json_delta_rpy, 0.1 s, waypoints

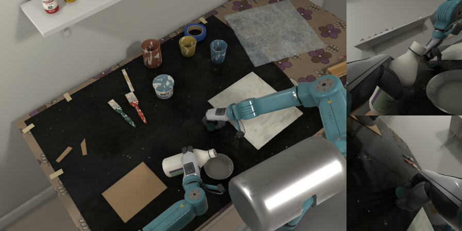R 599 -249 18, 20 -1 -98, 81 56 17, 15, tips 15 27 124, 16 70 125, 6 45 63. L 502 -70 80, 45 -42 -79, -80 20 -57, 36, tips 15 -17 122, 21 -71 122, 3 -66 127. Camera 9 305 1222, 49 -31 -81, -60 -80 -6

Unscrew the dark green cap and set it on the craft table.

{"right": {"position": {"x": 0.2, "y": 0.2, "z": -0.6}, "rotation": {"roll": 0.7, "pitch": 0.1, "yaw": 0.2}, "grip": 0.18, "thumb": {"thumb_x": 0.0, "thumb_y": -2.2, "thumb_z": 0.1}, "index": {"index_x": 0.0, "index_y": 1.0, "index_z": 0.0}, "middle": {"middle_x": 0.0, "middle_y": -0.5, "middle_z": 0.6}}, "left": {"position": {"x": 1.1, "y": 2.0, "z": -4.0}, "rotation": {"roll": 4.5, "pitch": -3.3, "yaw": -1.9}, "grip": 0.23, "thumb": {"thumb_x": 5.2, "thumb_y": -45.5, "thumb_z": -15.0}, "index": {"index_x": -0.2, "index_y": 16.8, "index_z": -2.9}, "middle": {"middle_x": 2.0, "middle_y": 24.2, "middle_z": -10.1}}}
